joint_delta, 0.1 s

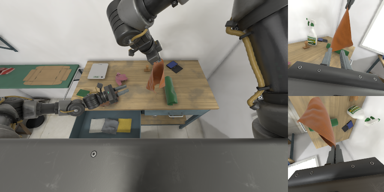R joints 129 -17 -129 93 -75 18 85, 554 -80 1234, 39 -49 -78, 92 26 29, 2. L joints 53 54 -104 115 26 5 52, 477 116 1071, 48 -88 -7, -88 -48 0, 27. Torso joints 893. Base. Head 0 59. Camera 119 0 1574, 52 0 -86, 0 -100 0

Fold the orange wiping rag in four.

R486502492443487573519498 L501499500500499499501500
